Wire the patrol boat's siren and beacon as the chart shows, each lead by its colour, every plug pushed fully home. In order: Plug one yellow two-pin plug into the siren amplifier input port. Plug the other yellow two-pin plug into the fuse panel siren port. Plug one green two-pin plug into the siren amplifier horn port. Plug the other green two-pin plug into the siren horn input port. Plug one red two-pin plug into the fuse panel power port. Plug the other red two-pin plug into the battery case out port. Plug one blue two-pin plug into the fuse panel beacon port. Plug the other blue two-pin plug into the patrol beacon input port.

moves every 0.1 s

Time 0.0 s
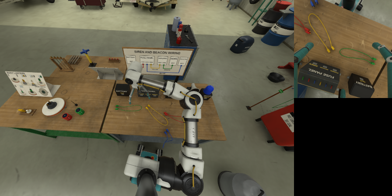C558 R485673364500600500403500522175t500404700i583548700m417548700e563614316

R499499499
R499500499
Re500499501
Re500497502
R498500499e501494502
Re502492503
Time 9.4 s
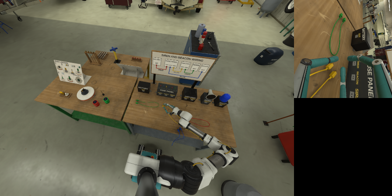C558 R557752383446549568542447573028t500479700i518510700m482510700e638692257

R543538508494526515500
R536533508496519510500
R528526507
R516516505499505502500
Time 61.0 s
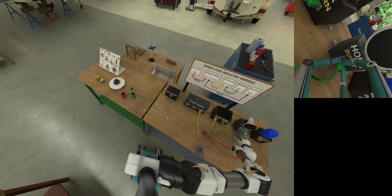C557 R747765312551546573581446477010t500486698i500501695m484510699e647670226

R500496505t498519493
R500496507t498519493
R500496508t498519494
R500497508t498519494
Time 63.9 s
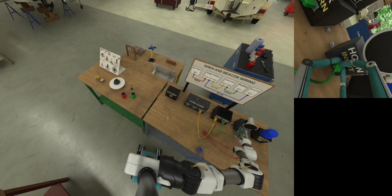C557 R750764315549543576581445479014t500485698i497499692m481511699e647675231

R483490479t500498500i503501501m499500500
R478477469t500496500i504502501m498501500
R472464466500499500500t500499500i501501500m500500499
R457462471497493501500i505503502
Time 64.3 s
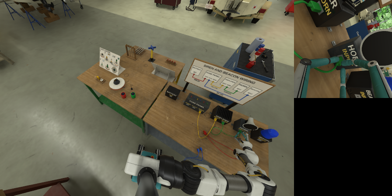C558 R744760307549543576581445479016t500481698i500501693m480511699e647665220

R440468481494486502500t500500501i512506504m502499500
R427477489490477503500t500499501i514507505m502499501
R422485493488471503500t500498501i511506504
R422490495486468504500
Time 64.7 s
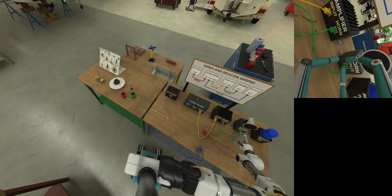C557 R724751302533550580584446500025t500481699i514508698m482510699e645650205

R422496496485466505500i503502501
R422500497485465505500i502501501
R422505497484465505500
R422509497484465505500e503494512
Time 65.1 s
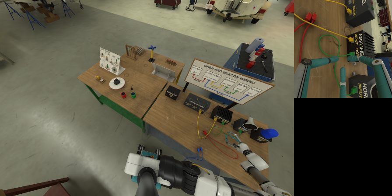C557 R698751302502564577579452538028t500480699i517510699m482510699e643641203

R424511497484466505500e504501513
R430515498486470505500e505507514
R438518498488475505500
R451518499491482504500
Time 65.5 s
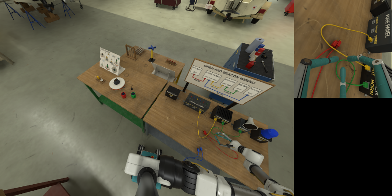C557 R674756301476574562563463568028t500480699i518510699m482510699e644640206

R464516500
R478510500
hold
R495501499500499500500
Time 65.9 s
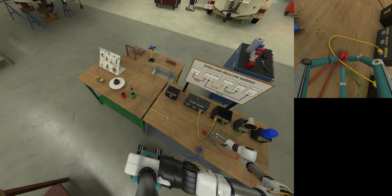C557 R665760301469576556557468575028t500480699i518510699m482510699e645641208

hold
hold
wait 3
R499499500
hold
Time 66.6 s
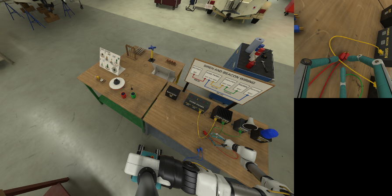C557 R665761300468576556557468576028t500480699i518510699m482510699e645642208

hold
hold
R496503506t500503500i498499500m502499500
R494509513t500503499i496498499m505498499
R490515520500499500500t500510497i487493496m513493496
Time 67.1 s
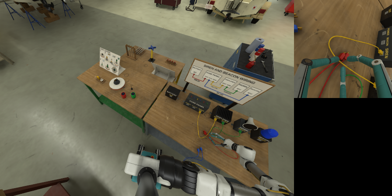C557 R664762302468576556557468576023t500482699i516509699m484509699e645643209

R489519523t500502500i498499500m502499500
R488518521t500506499i493496498m507496498
R489517516t500495502i506503502m494503502
R492515509500500499500
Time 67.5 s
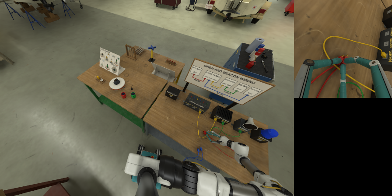C558 R661768309467576556556468576009t500488698i509505697m491505697e646651212

R495514504
R497511501
R498508499
hold
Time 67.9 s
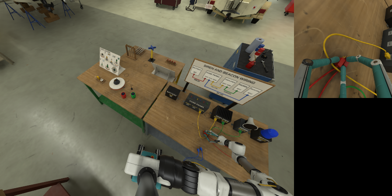C557 R660772310468577556556468576020t500483700i515508699m487508698e647654213

R498502499m497500501
Rm496500502
Rt500503500i498499501
Rt500505500i496498501
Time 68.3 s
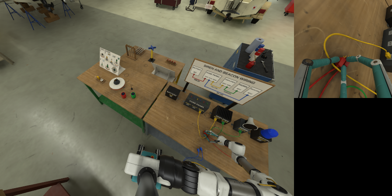C557 R660773310468577556556467576019t500483700i514508699m489509698e647654213

Rt500505500i496498500m496500501
Rt500501500i495497500
Rt500508497i490494496m507494498
Rt500516494i482489492m517488494
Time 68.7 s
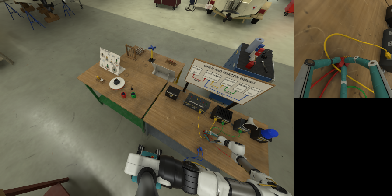C557 R660773310468577556556467576011t500487700i508505699m489509698e647654213

Rt500522491i476486487m524484489
hold
hold
Ri480488491
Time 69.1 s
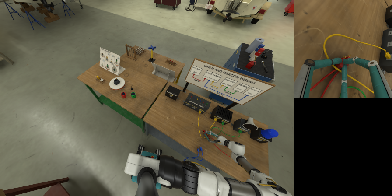C557 R660772310468576556556467576006t500489698i504503696m492509698e647654213

hold
hold
hold
R495500497
R491500496
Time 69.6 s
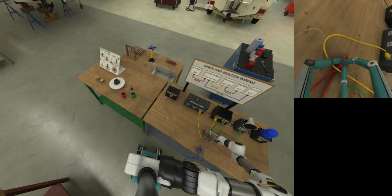C557 R660772310468576556556467576006t500490698i504503696m492509698e647654213

R486499497
R483500499
R481500501
R482501503t500518493i482489491m520483490
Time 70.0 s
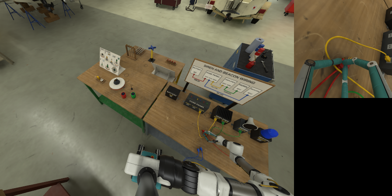C557 R656772310469576556556467576005t500491698i503503696m493511698e647652212

R486501502t500511496i490493495m513486493
Rt500498500i504501501m500494499
R494501500t500490501i514507503m491499501
Rt500489502i516508504m490500502
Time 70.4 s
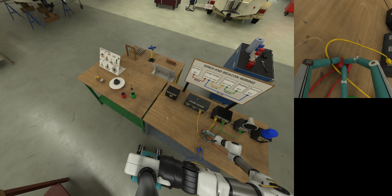C557 R653773311468577556556468576017t500484698i511507698m488509698e647652212

Rt500491502m490501502
Rt500497501i504502501m496501501
Rm499500500
Rt500501500i499500500
